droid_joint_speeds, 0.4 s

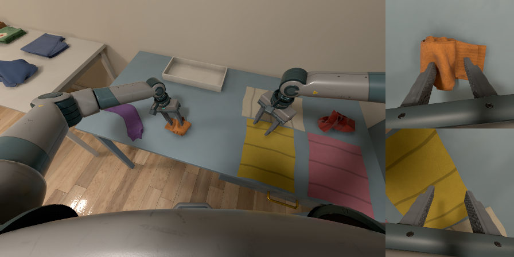R joints 85 57 -108 119 -103 72 -59, 502 -313 988, 1 0 -100, 84 55 1, 60. L joints 62 28 -89 82 80 -65 39, 611 91 858, -6 -27 -96, 22 94 -28, 55. Torso joints 873. Base. Head 0 58. Camera 125 -1 1583, 53 0 -85, 0 -100 0

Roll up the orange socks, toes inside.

[0.00, 0.00, 0.00, 0.00, 0.00, 0.00, 0.00, 0.53, 0.18, -0.14, -0.17, 0.15, -0.29, -0.35, 0.44, 0.54, 0.000, 0.000, 0.000, 0.000, 0.00, 0.00]
